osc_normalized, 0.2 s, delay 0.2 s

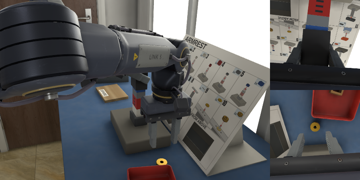R 595 -167 87, 0 0 -100, -100 0 0, 46. L 595 8 193, 85 -2 -53, 0 100 -3, 49. Base. Camera 369 -645 467, 27 87 -42, 95 -30 0

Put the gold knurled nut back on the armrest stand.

[0.000, 0.000, 0.000, 0.000, 0.000, 0.000, 0.16, -0.002, -0.003, -0.114, 0.014, -0.016, 0.000, 0.30, 0.000, 0.000, 0.000]
